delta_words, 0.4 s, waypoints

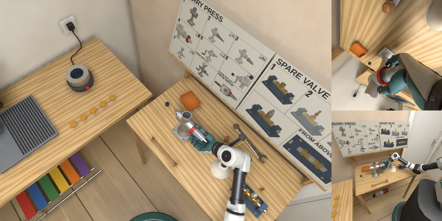R 135 987 405, -67 0 74, 1 100 1, 68, tips 15 5 125, 21 88 125, 4 88 126, -13 88 122, -27 87 110. Base. Camera 1968, 0 89 46, 100 0 0

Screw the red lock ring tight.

R left 1 up 3 near 1 tipaway 32 tipright 37 close 1t500501500i500500500m500500500r500501500l499503499 B500500500
